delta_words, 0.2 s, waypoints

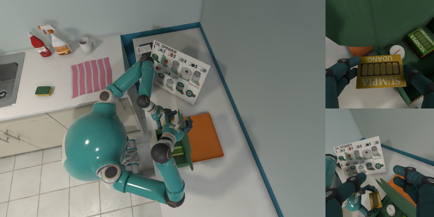R 49 775 358, 36 46 81, 84 22 -50, 48, tips 0 -33 146, 12 32 146, -12 32 147. L -11 1045 451, 55 82 -16, -38 8 -92, 76, tips 0 49 145, 12 -42 147, -12 -45 147. Base. Camera 1164, -4 89 46, 100 4 0

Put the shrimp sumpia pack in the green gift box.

R right 0 tipaway 0 open 1t500499500i500500501m500501500 L right 12 down 1 near 47 ccw 10 close 15t500496500i500499500m500506500 B500500500
